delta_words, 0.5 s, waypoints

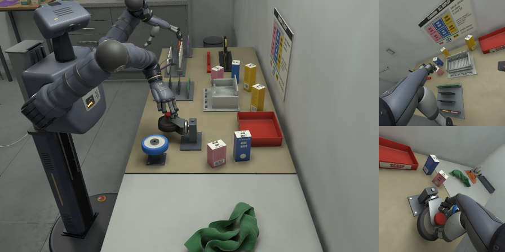R -107 683 1134, 0 100 0, 55 0 -83, 43, tips 15 17 124, 24 76 125, 6 76 125, -10 40 66, -22 39 60. L -131 500 1407, 0 100 0, -91 0 -42, 96, tips 15 36 106, 21 -129 107, 4 -130 108, -13 -131 104, -31 -125 83. Base. Camera 801, -2 55 84, 100 3 0

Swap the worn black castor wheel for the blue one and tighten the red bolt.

R down 2 near 1 cw 11 close 29t501512499i499491499m500492499r500500499l501500499 L right 1 near 1 tipaway 0t500501500i500500500m500500500r500500500l500500501 B500500500
